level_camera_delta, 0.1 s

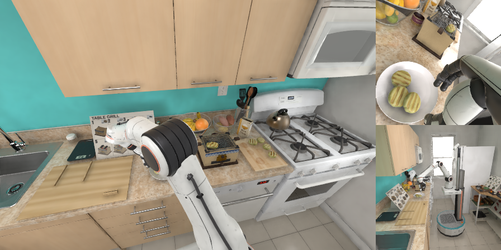R -178 644 518, 1 100 -1, 99 -1 15, 69, tips 21 21 177, 34 111 178, 9 112 178, -14 57 94, -31 56 84. Base. Camera 760, 0 58 81, 100 0 0

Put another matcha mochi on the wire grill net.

R499510509500500504501t500501500i500500500m500500500r500500500l500500499 B500500500
